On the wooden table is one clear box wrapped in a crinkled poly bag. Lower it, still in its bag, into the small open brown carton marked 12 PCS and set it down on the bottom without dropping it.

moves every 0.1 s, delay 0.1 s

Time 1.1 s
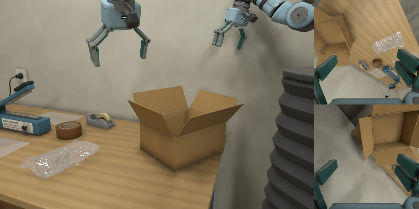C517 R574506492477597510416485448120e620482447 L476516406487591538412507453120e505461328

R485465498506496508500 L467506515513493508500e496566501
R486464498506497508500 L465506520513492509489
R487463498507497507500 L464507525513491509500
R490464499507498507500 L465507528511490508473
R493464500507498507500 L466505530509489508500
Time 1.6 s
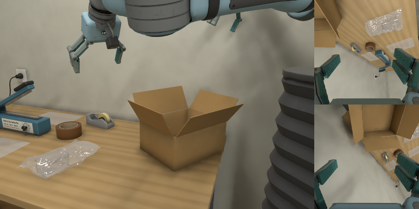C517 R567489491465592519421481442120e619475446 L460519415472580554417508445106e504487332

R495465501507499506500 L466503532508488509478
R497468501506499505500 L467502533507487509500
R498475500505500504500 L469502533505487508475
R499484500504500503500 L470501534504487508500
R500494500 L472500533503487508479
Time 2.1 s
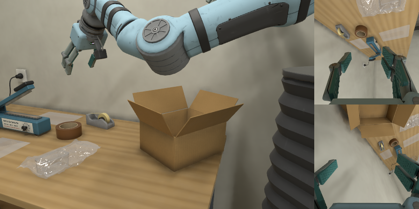C517 R565473491456585528423481439120e619468446 L443521432454570555428507431062e507504358

L474498532502487508500
L479497528501488507487
L485497523500490506500
R501500500 L490497517500492506500
L494497510
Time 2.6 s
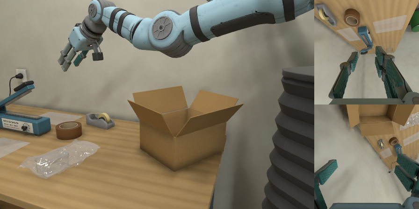C517 R565472491456585529423481439120e619468446 L431520447437563546442501418039e513497384

hold
L499499500500499501500
hold
hold
hold
R501501500 L500501500
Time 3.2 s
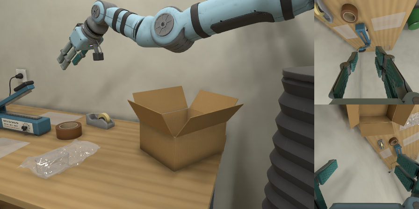C517 R565472491456585529424481439120e619468446 L430520448435562544444500417039e513496386

R501504500e500504500 L500504500e500505500
R500509500e500508500 L501508500e500510500
R500515500e500514500 L501514500e500516500
R500518500e500518500 L500518500e500519500
R500523500e500523500 L500523500e500523500
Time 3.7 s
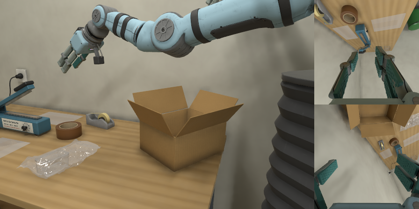C517 R565476491456585529423481439120e619471446 L430524448435562544444500417039e513500386

R500526500e500526500 L500526500e500525500
R500526500e500526500 L500526500e500524500
R501525499e500525500 L500524500e500523500
R501522499e500522500 L500522500e500523500
R501522499e500522500 L501522499e500523500
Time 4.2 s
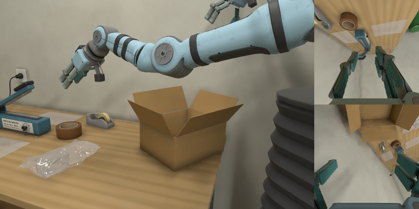C517 R565491491456585529423481439120e618488446 L430539449435562544444500417039e514515386

R500522500e500521500 L501521499e500523500
R500521500e500521500 L500521500e500522500
R500522500e500521500 L500522500e500522500
R501521500e500521500 L500521500e500522500
R501523500e500523500 L500522500e500523500
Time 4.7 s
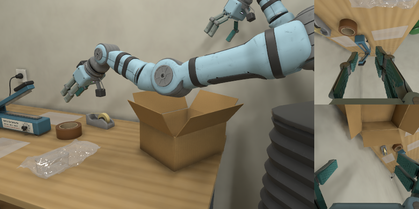C517 R565503491456585529423481439120e618499446 L430550448435562544444500417039e513527386

R501524500e500524500 L500524500e500524500
R500522500e500522500 L501522500e500523500
R500522500e500521500 L501522500e500523500
R500521499e500521500 L500521500e500522500
R501523499e500523500 L500523500e500523500
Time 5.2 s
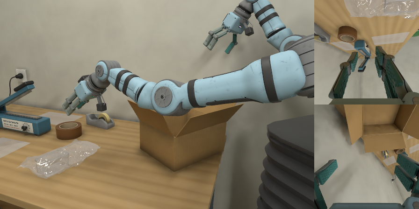C517 R565513491456585529423481439120e618509446 L430561448435562544444500417039e514537386

R500522500e500522500 L500522500e500523500
R500523500e500522500 L500522500e500523500
R501522500e500522500 L500522500e500523500
R501523500e500523500 L501523500e500524500
R500522500e500521500 L501521500e500523500
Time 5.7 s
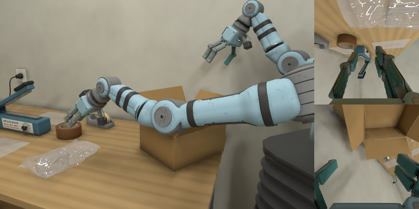C517 R565526491456585529423481439120e618521446 L430574448435562544444500417039e513549386

R500519500e501519500 L500519499e500522500
R500514500e501513500 L500514500e499518500
R501510500 L500509500e500511500
L501504500
hold
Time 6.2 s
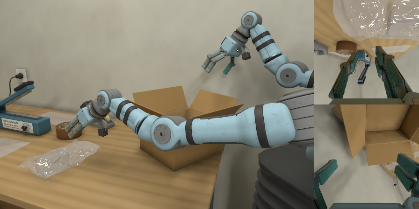C517 R565535491456585529424481439120e619530446 L430582449435562544444500417039e513559386

hold
hold
hold
L501512500
L502522500
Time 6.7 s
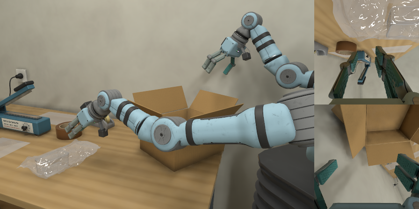C517 R565535491456585529424481439120e619530446 L430583448435562544444500417039e513559386

L503526500
L503527500
L502523500
L501521500
L500520499
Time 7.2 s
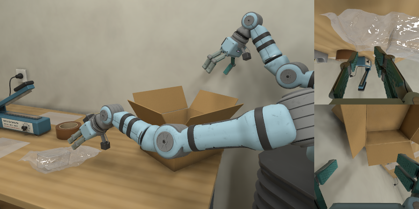C517 R565535491456585529423481439120e619530446 L431595449435561545444500417038e515564385

L500517498
L502513496
L504509495
L507507492
L510506490
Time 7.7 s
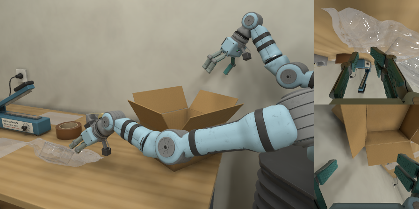C517 R565535491456585529424481438120e619530446 L432599448434560545444500417037e516567384

L513506486
L516506483
L519506480
L521506477
L524506475
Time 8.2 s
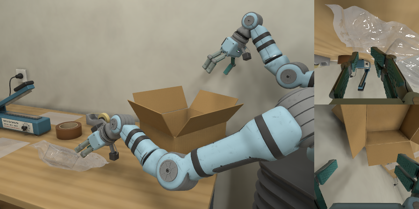C517 R565535491456585528424481439120e619530446 L442599438434560545444500417037e517579367

L526506473
L527506472
L526506473
L526505474
L525505474
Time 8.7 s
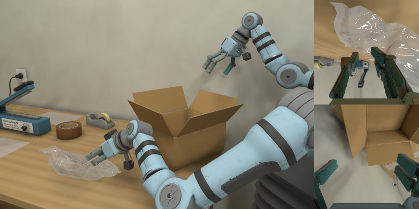C517 R565535491456585528424481439120e619530446 L456599425433560545444500417037e516581345

L523506477
L519505480
L515505484
L513504487
L507500492
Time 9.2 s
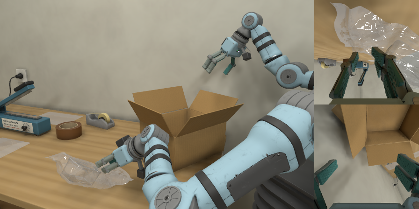C517 R565535491456585528424481439120e619530446 L465599416434560545443500418037e514574332

L502496496
L500492499
L500489500
L500488499
L500485499
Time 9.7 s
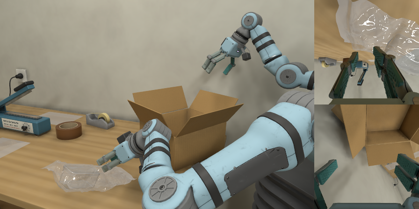C517 R565535491456585529424481439120e619530446 L466595415435561544444500417038e511568330

L500482500499498500500
L498480500498496499500
L494477500498493498500
R500500500 L488473500498490497518
L481478501498487495500
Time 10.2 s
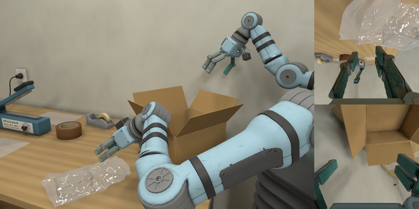C517 R565535491456585529423481439120e619530446 L464583414433565536452499412039e508567337

L475485501499485492534
L473494501499484491500
L474499501498485490526
L476501501498485490500
L478500501498485490523
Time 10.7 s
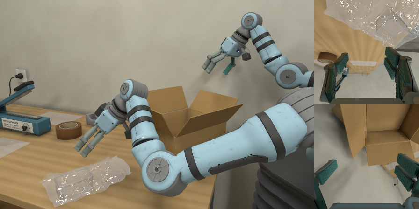C517 R565535491456585529423481439120e619531446 L451580415439577519474503403088e509570357

L481500501497486492500
L483502500497487492519
L486506499498488493500
L488509499498489493509
L490513499498491494500
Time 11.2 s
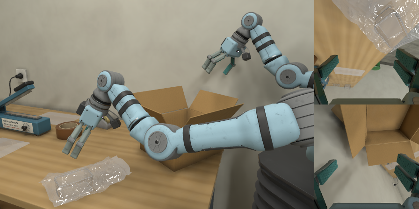C517 R565535491456585529423481439120e619531446 L441583415453588502500502400120e509558379

L493516499499492495500
L496516500500494497500
L497514500500495498500
L498508499
hold
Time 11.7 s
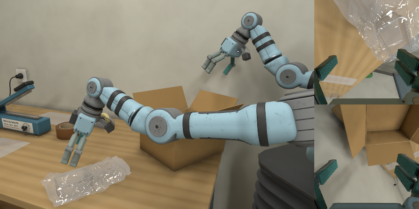C517 R565535491456585529424481439120e619530446 L439590414460592497510501400120e510553383

L500500500
hold
L501500499500499500500
L502501495500494500500
L504501489500489499500
L506502484500484499500
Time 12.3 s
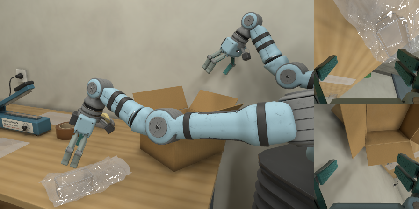C517 R565535491456585529424481439120e619530446 L439590413460591495513501401120e510553383

L507503482500482499500
L507504481499481499500
L508504480499480498500
L508506480499480498500
L507508481499481498500
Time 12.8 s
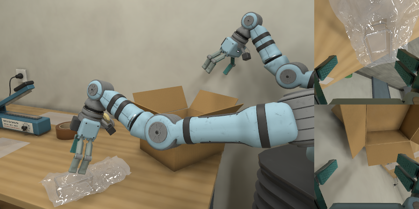C517 R565535491456585529424481439120e619530446 L442592405465592483544500410120e510556381

L506516486499486499500
L504524492500492499500
L502526497
L501524499
L501519500500500500500
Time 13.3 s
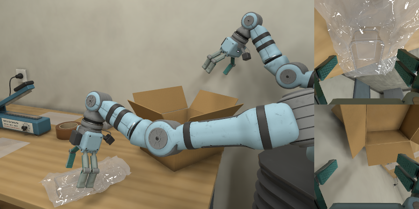C517 R565535491456585529424481439120e619530446 L445602398471593476562499421120e510560379

L500515500500500500490
L500509500500500500490
L499505501500500500490
L499502501500500500490
L499501502500500500490
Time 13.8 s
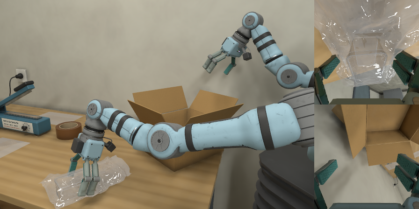C517 R565535491455585529424481439120e619530446 L445606398471592475562498422111e511561379

L499500502500500500490
L500500502501500500490
L500499502501500500490
L499499501500500500490
L499500501500500501490
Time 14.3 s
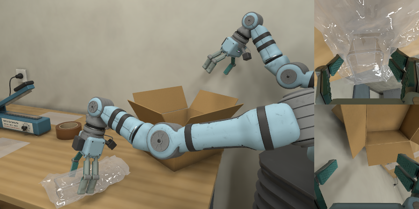C517 R565535491456585529424481438120e619530446 L446604399471593475562498422095e511561379

L499500501501500501490
L499500501501500500490
L499501501500500500490
L499502501500500500490
L499502501500500500490
